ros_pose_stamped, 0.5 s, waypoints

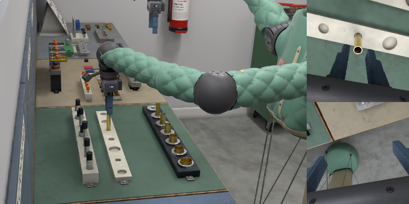R 623 -401 305, 0 0 -100, 0 -100 0, 110. L 837 46 98, -1 0 -100, 9 -100 0, 28. Base. Camera 922 1613 737, -15 -92 -36, -99 14 5
right_pose: {position: {x: 0.6230, y: -0.4006, z: 0.3046}, orientation: {x: -1.000, y: 0.000, z: 0.001, w: 0.001}}
right_gripper: {position: 0.1100}
left_pose: {position: {x: 0.8373, y: 0.0464, z: 0.0977}, orientation: {x: -0.999, y: -0.044, z: 0.004, w: 0.001}}
left_gripper: {position: 0.0277}
base: {forward: 0.0000, left: 0.0000, turn_left: 0.000}

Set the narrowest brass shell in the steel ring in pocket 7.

right_pose: {position: {x: 0.6224, y: -0.4008, z: 0.3049}, orientation: {x: -1.000, y: 0.000, z: 0.001, w: 0.001}}
left_pose: {position: {x: 0.8382, y: 0.0460, z: 0.0781}, orientation: {x: -0.999, y: -0.044, z: 0.001, w: 0.000}}
